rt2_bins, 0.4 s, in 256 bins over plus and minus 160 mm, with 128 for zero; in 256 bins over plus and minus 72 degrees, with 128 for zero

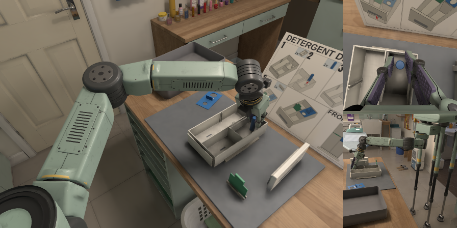R 873 -85 873, 41 -7 -91, -13 -99 1, 26. Camera 319 -242 1429, 50 51 -70, 66 -75 -8

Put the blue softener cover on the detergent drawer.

0 132 140 177 125 130 154 209
